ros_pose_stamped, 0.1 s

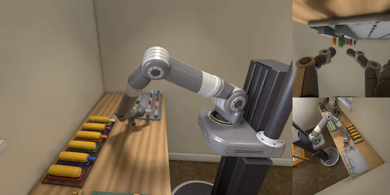R 460 -316 85, -41 -83 -38, 90 -44 0, 26, tips 0 -26 176, 30 124 157, 0 24 178, -30 124 157. Base. Camera 413 692 660, 4 -90 -43, -100 -4 1
pose: {position: {x: 0.4597, y: -0.3160, z: 0.0851}, orientation: {x: 0.704, y: 0.437, z: -0.475, w: 0.294}}
gripper: {position: 0.0265}
thumb: {thumb_x: 0.0000, thumb_y: -0.0257, thumb_z: 0.1755}
index: {index_x: 0.0303, index_y: 0.1244, index_z: 0.1572}
middle: {middle_x: 0.0000, middle_y: 0.0240, middle_z: 0.1779}
ring: {ring_x: -0.0303, ring_y: 0.1245, ring_z: 0.1572}
base: {forward: 0.0000, left: 0.0000, turn_left: 0.000}

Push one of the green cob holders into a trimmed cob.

pose: {position: {x: 0.4534, y: -0.3273, z: 0.0751}, orientation: {x: 0.704, y: 0.438, z: -0.475, w: 0.294}}
gripper: {position: 0.0267}
thumb: {thumb_x: 0.0000, thumb_y: -0.0254, thumb_z: 0.1754}
index: {index_x: 0.0303, index_y: 0.1237, index_z: 0.1577}
middle: {middle_x: 0.0000, middle_y: 0.0235, middle_z: 0.1781}
ring: {ring_x: -0.0303, ring_y: 0.1240, ring_z: 0.1575}
